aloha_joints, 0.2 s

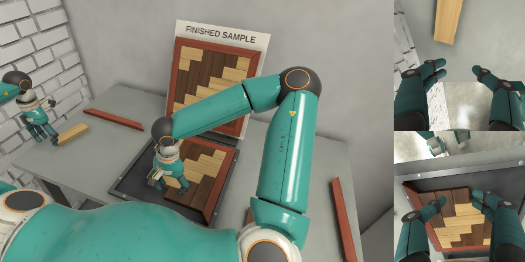R joints 146 45 -97 129 114 -64 33, 305 -6 78, 1 1 -100, 31 95 1, 48, tips 0 -33 145, 12 32 147, -12 32 147. L joints 86 106 -61 99 -75 88 -91, 444 482 75, -2 0 -100, -30 -95 1, 49, tips 0 33 145, 12 -33 147, -12 -32 147. Torso joints 401. Base. Camera -95 -122 680, 74 8 -66, 13 -99 3
[1.496, 1.847, -1.061, 1.723, -1.307, 1.533, -1.588, 0.39, 0.000, 0.033, 0.145, 0.012, -0.033, 0.147, -0.012, -0.032, 0.147, 2.553, 0.786, -1.700, 2.245, 1.987, -1.110, 0.570, 0.38, 0.000, -0.033, 0.145, 0.012, 0.032, 0.147, -0.012, 0.032, 0.147, 0.401, 0.000, 0.000, 0.000]

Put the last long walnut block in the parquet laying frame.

[1.495, 1.846, -1.062, 1.721, -1.306, 1.532, -1.590, 0.39, 0.000, 0.033, 0.145, 0.012, -0.033, 0.147, -0.012, -0.033, 0.147, 2.553, 0.784, -1.700, 2.243, 1.987, -1.111, 0.569, 0.38, 0.000, -0.033, 0.145, 0.012, 0.032, 0.147, -0.012, 0.032, 0.147, 0.401, -0.014, 0.029, -0.072]
